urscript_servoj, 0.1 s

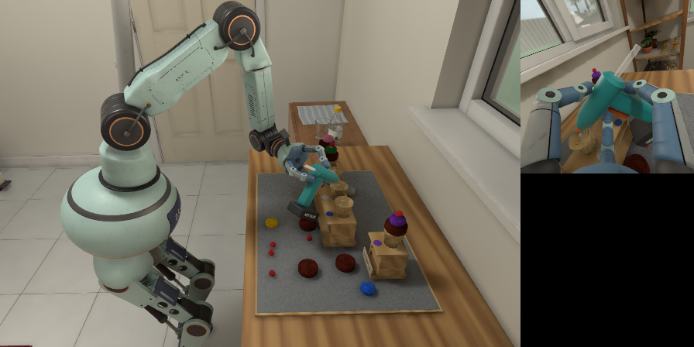R joints -19 42 123 -105 89 -47, 474 -79 962, 55 -83 -3, -55 -33 -77, 47, tips 0 -30 145, 27 17 146, -27 17 145. Torso joints 259. Base. Camera 305 -843 1487, 1 83 -56, 100 -3 -3
servoj([-0.3295, 0.7414, 2.1487, -1.8269, 1.5586, -0.8153])
rq_move(171)
set_thumb([0.000, -0.030, 0.145])
set_index([0.027, 0.017, 0.146])
set_middle([-0.027, 0.017, 0.145])
set_torso([0.259])
set_base([0.000, 0.000, 0.0000])

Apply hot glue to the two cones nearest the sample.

servoj([-0.3297, 0.7406, 2.1496, -1.8269, 1.5591, -0.8173])
rq_move(198)
set_thumb([0.000, -0.019, 0.142])
set_index([0.010, 0.005, 0.139])
set_middle([-0.010, 0.009, 0.140])
